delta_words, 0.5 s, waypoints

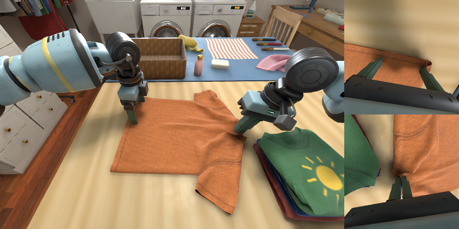R 207 343 249, -27 96 2, -96 -27 8, 6. L -121 359 346, 0 100 0, 8 0 100, 100. Base. Camera 1173, 0 74 67, 100 0 0

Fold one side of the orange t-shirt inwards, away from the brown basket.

R right 2 down 2 away 1 tipaway 0 open 9 L down 3 tipaway 0 B500500500
